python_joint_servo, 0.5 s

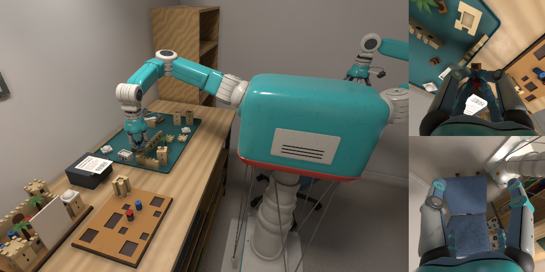R joints 94 75 -59 125 115 -99 -15, 345 -240 260, 0 0 -100, 0 100 0, 126, tips 0 -73 123, 72 0 123, 0 72 123, -72 0 123. L joints 77 86 114 116 82 83 80, -150 586 131, 0 0 -100, -11 -99 0, 7, tips 0 9 122, 11 0 122, 0 -11 123, -9 0 123. Torso joints 371. Base. Camera -759 158 632, 81 22 -54, 27 -96 1
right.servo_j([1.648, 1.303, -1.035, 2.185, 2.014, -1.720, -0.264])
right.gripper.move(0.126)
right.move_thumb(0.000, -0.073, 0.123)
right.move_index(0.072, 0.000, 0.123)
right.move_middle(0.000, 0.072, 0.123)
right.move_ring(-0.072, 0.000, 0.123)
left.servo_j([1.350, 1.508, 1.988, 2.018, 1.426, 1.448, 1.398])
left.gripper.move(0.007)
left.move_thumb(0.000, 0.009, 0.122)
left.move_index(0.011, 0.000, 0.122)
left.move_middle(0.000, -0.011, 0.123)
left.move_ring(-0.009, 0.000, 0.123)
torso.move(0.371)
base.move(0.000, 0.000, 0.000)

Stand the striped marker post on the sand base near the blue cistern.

left.servo_j([1.312, 1.897, 2.047, 1.974, 1.335, 1.302, 1.552])
left.gripper.move(0.000)
left.move_thumb(0.000, 0.001, 0.118)
left.move_index(-0.001, 0.000, 0.116)
left.move_middle(0.000, 0.001, 0.116)
left.move_ring(0.004, 0.000, 0.116)
